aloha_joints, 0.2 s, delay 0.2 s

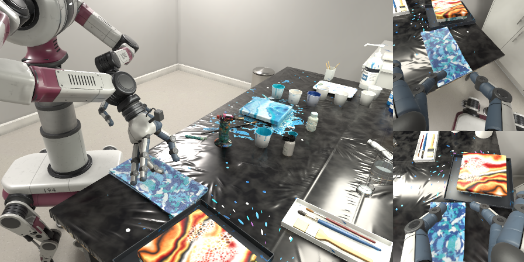R joints 38 82 117 119 27 70 5, 479 -512 934, 51 -43 -74, -65 -76 0, 45, tips 0 -32 145, 23 102 129, 0 31 146, -23 103 129. L joints 49 7 90 110 26 54 -59, 325 -237 920, 20 -74 -64, -97 -26 0, 46, tips 0 33 145, 23 -103 129, 0 -31 146, -23 -102 129. Torso joints 285. Camera 471 -1117 1396, 12 85 -51, 99 -12 3
[0.861, 0.116, 1.570, 1.921, 0.450, 0.943, -1.027, 0.36, 0.000, 0.033, 0.145, 0.023, -0.103, 0.129, 0.000, -0.031, 0.146, -0.023, -0.102, 0.129, 0.663, 1.424, 2.046, 2.083, 0.466, 1.216, 0.085, 0.36, 0.000, -0.032, 0.145, 0.023, 0.102, 0.129, 0.000, 0.031, 0.146, -0.023, 0.103, 0.129, 0.285]

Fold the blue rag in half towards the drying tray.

done
